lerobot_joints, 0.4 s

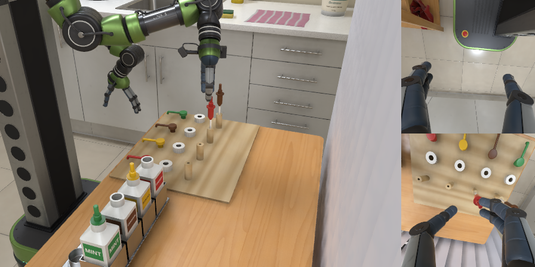R joints -25 24 82 -42 -106 -97, 583 -65 952, -1 -1 -100, -33 94 0, 40, tips 0 -29 145, 12 28 146, -12 28 146. L joints 1 -33 96 0 -103 0, 122 222 696, 0 0 -100, -100 0 0, 126, tips 0 75 145, 12 -74 147, -12 -74 147. Torso joints 702. Base. Camera 871 -1015 1394, -27 82 -50, 95 31 1
{"right_j1.pos": -24.9, "right_j2.pos": 24.4, "right_j3.pos": 81.5, "right_j4.pos": -41.8, "right_j5.pos": -105.9, "right_j6.pos": -96.7, "right_grip.pos": 32, "right_thumb_x.pos": 0.0, "right_thumb_y.pos": -28.8, "right_thumb_z.pos": 144.8, "right_index_x.pos": 11.5, "right_index_y.pos": 28.0, "right_index_z.pos": 146.5, "right_middle_x.pos": -11.5, "right_middle_y.pos": 28.2, "right_middle_z.pos": 146.3, "left_j1.pos": 0.5, "left_j2.pos": -33.4, "left_j3.pos": 96.0, "left_j4.pos": -0.4, "left_j5.pos": -102.7, "left_j6.pos": -0.5, "left_grip.pos": 100, "left_thumb_x.pos": 0.0, "left_thumb_y.pos": 75.2, "left_thumb_z.pos": 145.4, "left_index_x.pos": 11.5, "left_index_y.pos": -74.1, "left_index_z.pos": 146.5, "left_middle_x.pos": -11.5, "left_middle_y.pos": -74.1, "left_middle_z.pos": 146.5, "t1.pos": 702.2, "forward.pos": 0.0, "left.pos": 0.0, "turn_left.pos": 0.0}

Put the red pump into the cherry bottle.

{"right_j1.pos": -27.6, "right_j2.pos": 26.3, "right_j3.pos": 78.0, "right_j4.pos": -41.8, "right_j5.pos": -105.8, "right_j6.pos": -93.9, "right_grip.pos": 31, "right_thumb_x.pos": 0.0, "right_thumb_y.pos": -28.9, "right_thumb_z.pos": 144.8, "right_index_x.pos": 11.5, "right_index_y.pos": 28.1, "right_index_z.pos": 146.4, "right_middle_x.pos": -11.5, "right_middle_y.pos": 28.3, "right_middle_z.pos": 146.2, "left_j1.pos": 0.6, "left_j2.pos": -33.4, "left_j3.pos": 96.0, "left_j4.pos": -0.4, "left_j5.pos": -102.7, "left_j6.pos": -0.5, "left_grip.pos": 100, "left_thumb_x.pos": 0.0, "left_thumb_y.pos": 75.2, "left_thumb_z.pos": 145.4, "left_index_x.pos": 11.5, "left_index_y.pos": -74.1, "left_index_z.pos": 146.5, "left_middle_x.pos": -11.5, "left_middle_y.pos": -74.1, "left_middle_z.pos": 146.5, "t1.pos": 702.2, "forward.pos": 0.1, "left.pos": 0.0, "turn_left.pos": 0.0}
